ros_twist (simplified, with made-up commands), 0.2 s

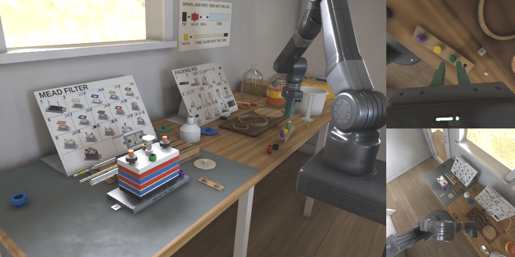R 391 -334 97, 0 1 -100, 76 -65 -1, 24. Base. Camera -84 972 522, 58 -73 -36, -78 -63 3

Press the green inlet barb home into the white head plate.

twist: {linear: {x: -0.007, y: -0.036, z: -0.061}, angular: {x: 0.00, y: 0.00, z: -0.03}}
gripper: {position: 0.024}
cmd_vel: {linear: {x: 0.000, y: 0.000}, angular: {z: 0.00}}
